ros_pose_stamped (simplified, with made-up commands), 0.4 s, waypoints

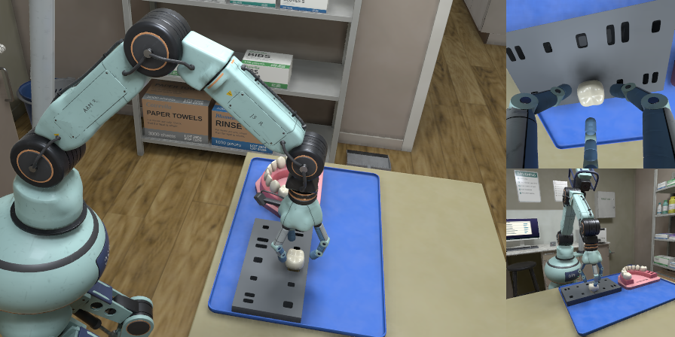R 489 -167 83, 1 0 -100, 84 53 1, 62, tips 0 -39 146, 34 20 146, -34 20 147. Base. Camera 246 -971 905, 13 80 -59, 99 -13 5
pose: {position: {x: 0.4886, y: -0.1675, z: 0.0833}, orientation: {x: 0.482, y: 0.876, z: 0.001, w: 0.005}}
gripper: {position: 0.0619}
thumb: {thumb_x: 0.0000, thumb_y: -0.0387, thumb_z: 0.1465}
index: {index_x: 0.0339, index_y: 0.0195, index_z: 0.1462}
middle: {middle_x: -0.0339, middle_y: 0.0196, middle_z: 0.1465}
base: {forward: 0.0000, left: 0.0000, turn_left: 0.000}

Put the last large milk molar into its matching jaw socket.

pose: {position: {x: 0.4887, y: -0.1674, z: 0.0604}, orientation: {x: 0.482, y: 0.876, z: 0.002, w: 0.005}}
gripper: {position: 0.0488}
thumb: {thumb_x: 0.0000, thumb_y: -0.0311, thumb_z: 0.1464}
index: {index_x: 0.0283, index_y: 0.0167, index_z: 0.1462}
middle: {middle_x: -0.0280, middle_y: 0.0156, middle_z: 0.1465}
